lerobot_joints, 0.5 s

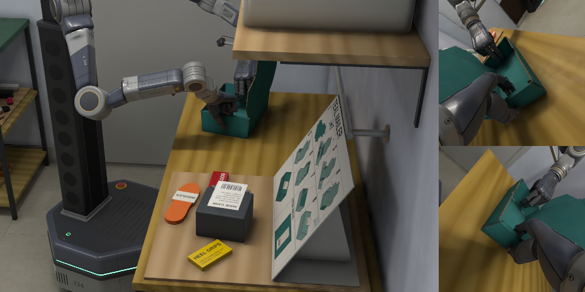R joints 36 41 -59 81 65 -75 -76, 524 -90 36, 30 2 -95, -6 100 0, 4, tips 16 44 121, 24 62 125, 7 63 125, -10 41 48, -22 42 51. L joints 51 61 -91 86 87 -55 -59, 501 124 36, 18 1 -98, -13 99 -2, 32, tips 15 -25 123, 24 -71 124, 6 -72 124, -10 -41 62, -21 -40 56. Torso joints 551. Base. Camera 1252 -1682 985, -37 78 -50, 90 43 1
{"right_j1.pos": 35.9, "right_j2.pos": 41.0, "right_j3.pos": -58.9, "right_j4.pos": 81.0, "right_j5.pos": 64.8, "right_j6.pos": -74.8, "right_j7.pos": -75.7, "right_grip.pos": 4, "right_thumb_x.pos": 16.5, "right_thumb_y.pos": 43.8, "right_thumb_z.pos": 120.6, "right_index_x.pos": 23.6, "right_index_y.pos": 62.4, "right_index_z.pos": 124.7, "right_middle_x.pos": 7.0, "right_middle_y.pos": 63.2, "right_middle_z.pos": 124.6, "right_ring_x.pos": -9.6, "right_ring_y.pos": 41.1, "right_ring_z.pos": 48.0, "right_little_x.pos": -22.3, "right_little_y.pos": 42.1, "right_little_z.pos": 50.8, "left_j1.pos": 51.0, "left_j2.pos": 61.4, "left_j3.pos": -91.3, "left_j4.pos": 85.6, "left_j5.pos": 86.8, "left_j6.pos": -55.4, "left_j7.pos": -58.8, "left_grip.pos": 33, "left_thumb_x.pos": 15.0, "left_thumb_y.pos": -24.8, "left_thumb_z.pos": 123.4, "left_index_x.pos": 23.6, "left_index_y.pos": -70.8, "left_index_z.pos": 124.5, "left_middle_x.pos": 6.0, "left_middle_y.pos": -72.3, "left_middle_z.pos": 124.4, "left_ring_x.pos": -9.8, "left_ring_y.pos": -40.5, "left_ring_z.pos": 62.2, "left_little_x.pos": -21.3, "left_little_y.pos": -39.9, "left_little_z.pos": 56.5, "t1.pos": 550.6, "forward.pos": 0.0, "left.pos": 0.0, "turn_left.pos": 0.0}

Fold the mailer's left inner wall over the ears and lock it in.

{"right_j1.pos": 34.7, "right_j2.pos": 41.4, "right_j3.pos": -59.8, "right_j4.pos": 79.4, "right_j5.pos": 63.9, "right_j6.pos": -75.1, "right_j7.pos": -75.3, "right_grip.pos": 0, "right_thumb_x.pos": 19.0, "right_thumb_y.pos": 65.2, "right_thumb_z.pos": 108.7, "right_index_x.pos": 21.5, "right_index_y.pos": 46.1, "right_index_z.pos": 118.4, "right_middle_x.pos": 5.8, "right_middle_y.pos": 47.4, "right_middle_z.pos": 117.5, "right_ring_x.pos": -10.3, "right_ring_y.pos": 43.0, "right_ring_z.pos": 55.8, "right_little_x.pos": -21.8, "right_little_y.pos": 42.1, "right_little_z.pos": 50.8, "left_j1.pos": 49.7, "left_j2.pos": 62.6, "left_j3.pos": -91.7, "left_j4.pos": 85.5, "left_j5.pos": 85.3, "left_j6.pos": -56.4, "left_j7.pos": -56.4, "left_grip.pos": 13, "left_thumb_x.pos": 16.0, "left_thumb_y.pos": -30.7, "left_thumb_z.pos": 122.8, "left_index_x.pos": 23.5, "left_index_y.pos": -66.6, "left_index_z.pos": 124.5, "left_middle_x.pos": 6.0, "left_middle_y.pos": -69.3, "left_middle_z.pos": 124.4, "left_ring_x.pos": -9.8, "left_ring_y.pos": -40.6, "left_ring_z.pos": 62.5, "left_little_x.pos": -21.0, "left_little_y.pos": -39.9, "left_little_z.pos": 56.6, "t1.pos": 549.9, "forward.pos": 0.0, "left.pos": 0.0, "turn_left.pos": 0.0}
